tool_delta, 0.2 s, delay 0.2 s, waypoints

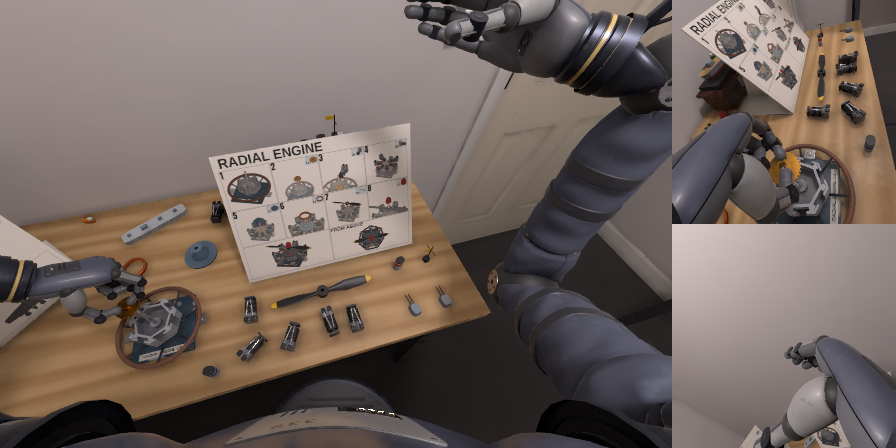R 98 96 331, -99 -5 -11, -11 -5 99, 96, tips 15 -12 123, 21 106 124, 4 106 125, -13 107 122, -28 104 102. L -370 490 166, 22 95 -21, -70 0 -72, 4, tips 18 -33 106, 19 -59 108, 6 -45 64, -10 -42 58, -22 -41 52. Base. Head 0 54. Camera 626, 0 81 58, 100 0 0

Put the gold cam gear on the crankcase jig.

R501499500500500500500 L499498507501500500497t500497498i501504498m500500500r500500500l500500500 E501500
